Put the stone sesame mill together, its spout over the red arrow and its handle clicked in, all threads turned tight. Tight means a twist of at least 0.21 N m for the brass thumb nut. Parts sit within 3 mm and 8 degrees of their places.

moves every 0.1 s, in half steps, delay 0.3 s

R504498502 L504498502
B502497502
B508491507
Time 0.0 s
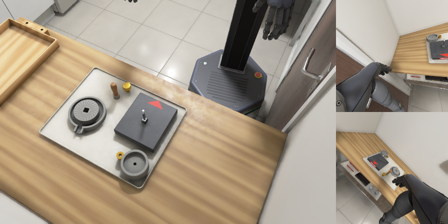C560 R478645452500600500472500404096t515488623i521606624m504606625r487607622l472604602e482646534 L572644411486599497486501599096t515512623i521394624m504394625r487393622l472396602e581644497

B516482513
L495502497 B524473519
B530465524
B535459529
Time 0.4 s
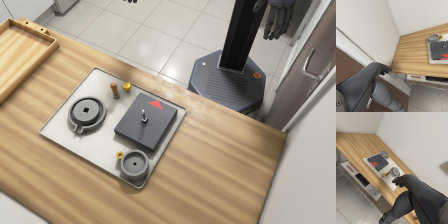C560 R477644449500600500474500404096t515488623i521606624m504606625r487607622l472604602e480646532 L571644410486599497484501599096t515512623i521394624m504394625r487393622l472396602e579644496

B539455532
B542453534
B543453535
B542454534
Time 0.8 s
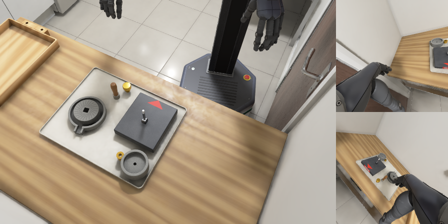C560 R463645430500600500481500402096t515488623i521606624m504606625r487607622l472604602e463646515 L560644397487599496477501597096t515512623i521394624m504394625r487393622l472396602e565644486

B539456532
B535460528
B529466524
B523474519
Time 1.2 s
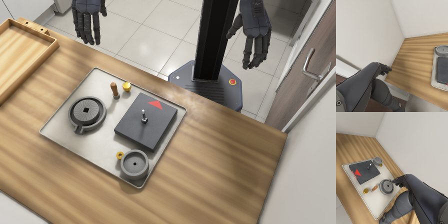C560 R450645403500600500491500400096t515488623i521606624m504606625r487607622l472604602e440646488 L550644381487599495467501594096t515512623i521394624m504394625r487393622l472396602e544644469

B516482514
B508491507
hold
hold
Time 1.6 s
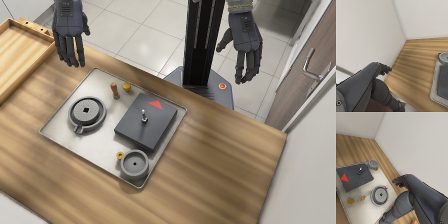C560 R442646384500600500498500400096t515488623i521606624m504606625r487607622l472604602e425646467 L543644369488599494460501592096t515512623i521394624m504394625r487393622l472396602e531644456

L502498505
hold
hold
hold
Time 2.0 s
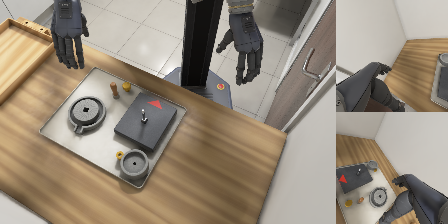C560 R442645383500600500499500400096t515488623i521606624m504606625r487607622l472604602e423646463 L544644369487599493460501592096t515512623i521394624m504394625r487393622l472396602e529644454

hold
R504496505
hold
hold
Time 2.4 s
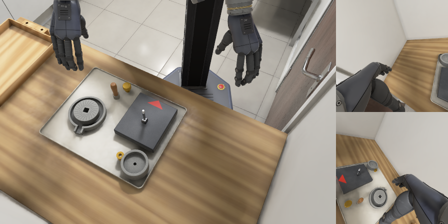C560 R441646382500600500499500400096t515488623i521606624m504606625r487607622l472604602e423646463 L543644368488599494460501592096t515512623i521394624m504394625r487393622l472396602e529644454

Rm500498500
Ri498500500m500481499r500489501l500498501
Ri496500500m500456485r500458494l502476507
Ri495500500m502445462r502437467l506446496
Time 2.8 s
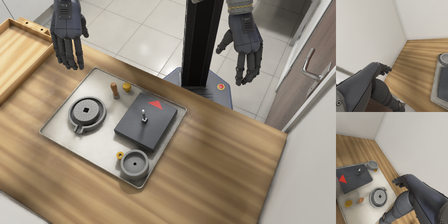C560 R442645383500600500499500400096t515488623i521606624m504606625r487607622l472604602e423646463 L543644369487599493460501592096t515512623i521394624m504394625r487393622l472396602e529644454

R503498503m502458456r503449447l507439468
Ri498500500m502482469r502476456l505461455
Rr501496479l501489465
Rm500499494l500501483
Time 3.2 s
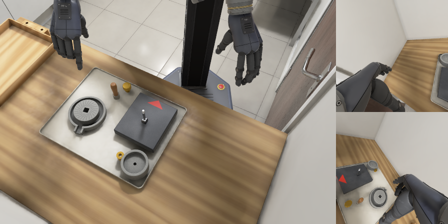C560 R442645383500600500499500400076t515488623i517605624m505553600r488551603l476563606e423646463 L543644368487599494460501592096t515512623i521394624m504394625r487393622l472396602e529644454

Rm500500495r500500498
Rr500501496l501500497 L503500501
L502504499
Rr500500498 L501510493e509516492
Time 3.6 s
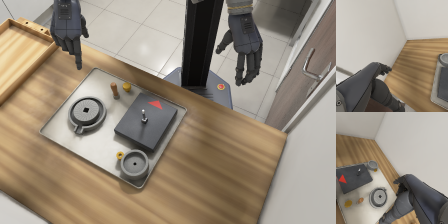C560 R442645383500600500499500400072t515488623i516605624m506543577r490539570l478539562e423646463 L543644368487599494460501592096t515512623i521394624m504394625r487393622l472396602e529644454

Rr500500499 L501520487498498501500e517528484
L501530482e524536481
L501542478500498500500e531544480
L502554475502498499500e540550476
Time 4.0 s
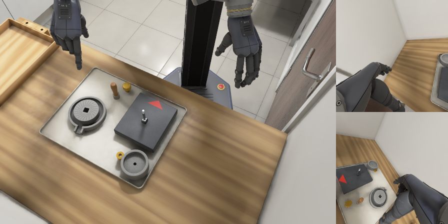C560 R442645383500600500499500400072t515488623i516605624m506544574r490540567l479539560e423646463 L543646367488599493460501591096t515512623i521394624m504394625r487393622l472396602e530645453

L505570476504498500500e549558477
L511586480507498501500e557562480
L518604486512496501500e565564485
L525620493517494504500e574564490
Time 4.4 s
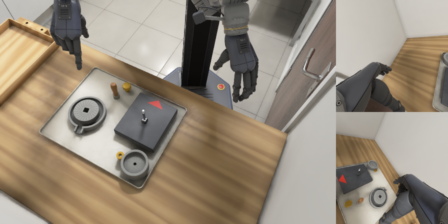C560 R442645383500600500499500400072t515488623i516605624m506544574r490540566l479539560e423646463 L543656362488599494458501591096t515512623i521394624m504394625r487393622l472396602e536655449

L534638507522492506500e582564497
L543650523527488506500e586562506
L552660543531484506500e588556516
L560664561536482508500e590550526
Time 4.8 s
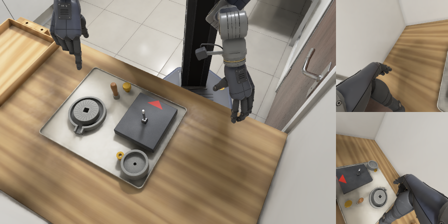C560 R442645383500600500499500400072t515488623i516605624m506544574r490540566l479539560e423646463 L547681359487599504455490589096t515512623i521394624m504394625r487393622l472396602e551669445

L565666585542478510500e588544536
R503500497 L497500493499500503500t500498501i500502501m496500504r498503501l500501501
Lm496502504
L501502493504500505500t500499500m496501502
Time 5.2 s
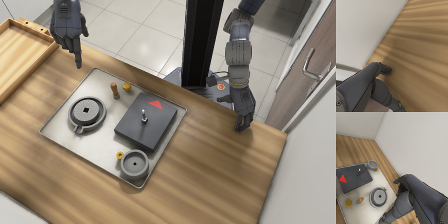C560 R441645384500600500499500400072t515488623i516605624m506544574r490540566l479539560e423646463 L554703365484597516448478583096t515512623i521394624m509394622r488393621l472396602e568680448

hold
Lm497496501
Rt500504501i500497501
R503500501499508498500t500509503i500491503m500500499r500500499l500500499 Lm498497501
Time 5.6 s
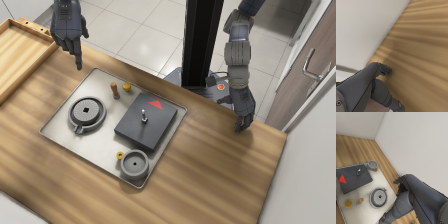C560 R442645382500600500499500400072t515488623i516605624m506544574r490540566l479539560e423646463 L554703363483598514448480583096t515510624i521396625m504399626r487395622l472397603e568680448

R504500498500518496500t500502501i500498501m501500500r500501500 Lm498497500
R502502499499530492500m501500500r500501500
R499504498497540488500t500498499i500502499m500500501r500500501 Lm498496500
R499508498495550485500t500499500l500500501
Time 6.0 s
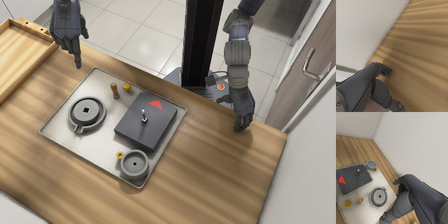C560 R441645383501600500495500400064t515493625i516600626m506544574r490540566l479539559e423646463 L553703364483598514449479583096t515511623i521396625m503397626r487395622l472397603e568680447

R498512496495558483500e509514496 Lm499495500
R498516495493562484500e510516498
R498520495489564485500r500500499
R498524496487566486500
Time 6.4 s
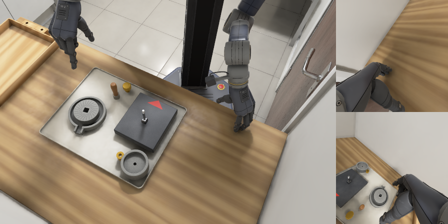C560 R441647382511599495463500407065t515491624i516598626m506544575r490540567l479539560e425648463 L553703364483598514449479583096t515511623i521396625m503397626r487395622l472397603e568680447

R498526495486566489500 Lm499495499
R499530494484564489500e521530489
R500534496483564492500 Lm499494499
R500538496482564495500 L503504503m499494500
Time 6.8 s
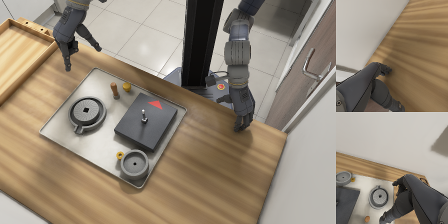C560 R440652380517597480423500436065t515491624i516597626m506544575r490540566l479539560e428654461 L553703364483598514449479583096t515511623i521396625m504397626r487395622l472397603e568680448

R501542493482564495500
R501548493481564497500e535534480
R501556493481564502500e536532482
R501562493482562504500e540534482
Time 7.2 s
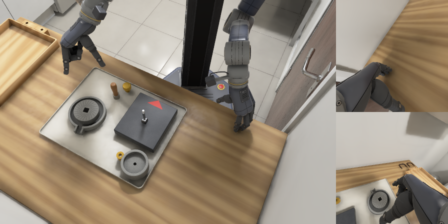C560 R439660378508592461402500479065t515491624i516597626m506544575r490540566l479539560e434661458 L553703364483597514449479583096t515511623i521396625m504396625r487395622l472397603e568680448

R501566493484556503500e544532485
R501568493486546504500e539528489 Lm498494500
R502566495489538505500
R503556497493528505500
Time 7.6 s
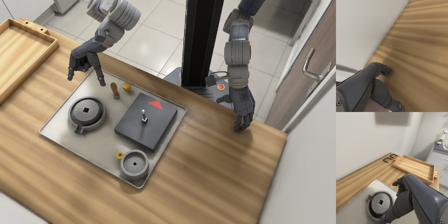C560 R438672376487586450403500526065t515491624i516597626m506544575r490540566l479539560e442669454 L553703364483597514449479583096t515511623i521396625m504396625r487395622l472397603e568680448

R502544495495518504500
R499530494
R498518495500502500500 Lm498493500
R498506496
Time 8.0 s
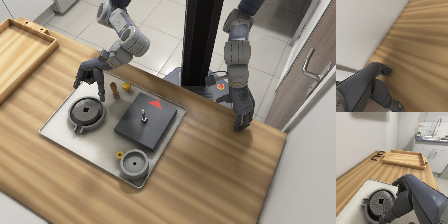C560 R437686374471581450413499549065t515491624i516597626m506544575r490540566l479539560e450675453 L553703364483597514449479583096t515511623i521396625m504396625r487395622l472397603e568680448

hold
R503498501 Lm499493500
hold
hold
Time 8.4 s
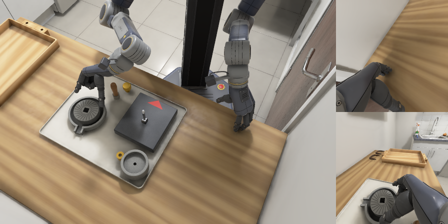C560 R437689373470581450414500551065t515491624i516597626m506544575r490540566l479539560e452676453 L553703364483597514449479583096t515511623i521396625m504396625r487395622l472397603e568680448

hold
hold
R504496500
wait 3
R497506493
R494514485499500498500
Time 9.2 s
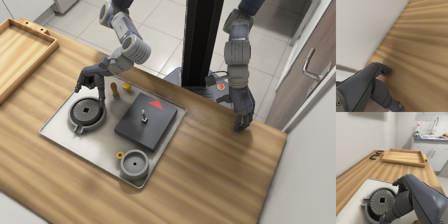C560 R437689373470581450414500551065t515491624i516597626m506544575r490540566l479539560e452676452 L553703364483598514449479583096t515511623i521396625m504396625r487395622l472397603e568680448

R493526484e498498496
R494534485e500498500
R492532486
R494528485 Lm498492499
R494520487
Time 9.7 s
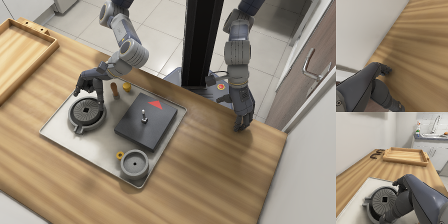C560 R436693370470581450414501551065t515491624i516598626m506544575r490540566l479539560e452675452 L553703364483598514449479583096t515511623i521396625m504396626r487395622l472397603e568680448

R496512491
R500506496
hold
Ri499505498
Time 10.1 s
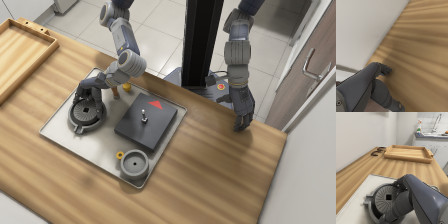C560 R433699367470581450414501551065t515491624i516598626m506544575r490540566l479539560e453675451 L553703364483598514449479583096t515511623i521396625m504396625r487395622l472397603e568680448

Ri499506498
Rt499505500i499501499 Lm499492499
Rt499506500i499499499
hold
Rt499507500
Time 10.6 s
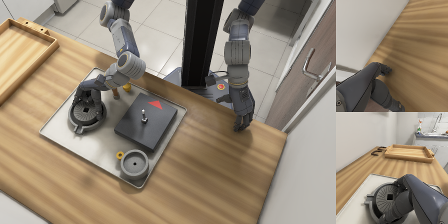C560 R433700367470581449414501551065t516491624i516599626m506544575r490540566l479539560e453675451 L553703364483597514449479583096t515511623i521396625m504396625r487395622l472397603e568680448

Rt499507501
Rt499507501
Rt500509501i500499500m500500499l500500499
Rt501526500i501481502m500500497r500500498l500500498
Rt502542496i502463500r500500497l501500497
Rt502546493i502459498m500500497r500500497
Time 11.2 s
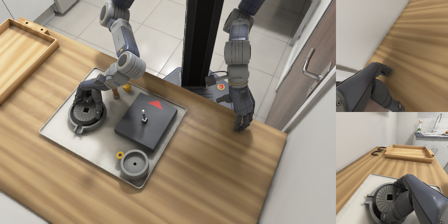C560 R433700367470581449414500551056t515499624i515596627m506544575r490540566l479539560e453675451 L553703364483597514449479583096t515511623i521396625m504396625r487395622l472397603e568680448

R502498499t502547493i501461498m500500497r500500497l501501497
R502486499500498500500i501462498m500500497r500500497
R503470501500492500500i501461497m500500497r500500497l500500498
R506448499498474501500t505546493m500500497r500500497l500500498e481494521
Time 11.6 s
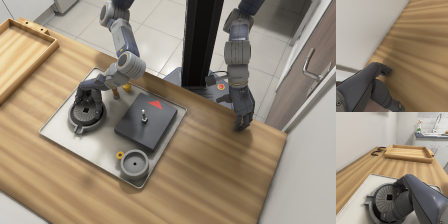C560 R433700367470581450414500551053t515500625i517591628m506544572r490540563l479539557e453675451 L553703364483597514449479583096t515511623i521396625m504396625r487395622l472397603e568680448

R513436501498456501500e473494538
R521434497498444501500t504539492i503462495m500500497r500501497l500501498e473494549
R531434495498436501500e474492551
R536442493498430501500m500500497l500501498e473488553
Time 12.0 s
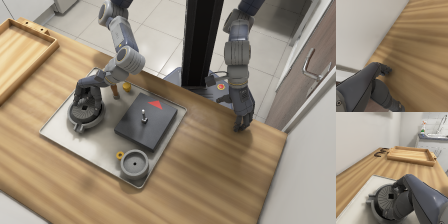C560 R434695366475581448410500543044t513508625i515589628m506544568r490540560l479540554e451675453 L553703364483598514448479583096t515511623i521396625m504396625r487395622l472397603e568680448

R541450493500428500500e471482550
R542458491500430500500i504460496m500501498r499501499l500501499e468476542
R543464488500430500500e465472535
R545468487500430500500e459464527
